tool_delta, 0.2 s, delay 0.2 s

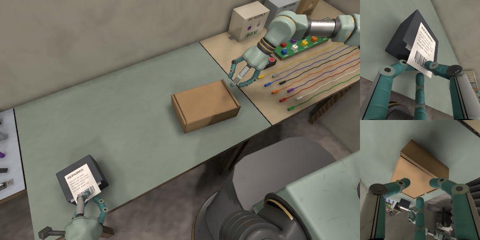R 221 623 561, -47 87 -18, 43 4 -90, 44, tips 0 -30 147, 26 15 146, -26 15 146. L -277 690 132, -23 47 85, -12 -88 46, 21, tips 0 19 146, 16 -9 146, -15 -9 145. Base. Camera 763, 1 85 52, 100 -1 0

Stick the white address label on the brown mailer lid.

R500500500500500500501t500500500i500500500m500500500 L502502504500501500497t500497500i498501501m501501502 B500500500
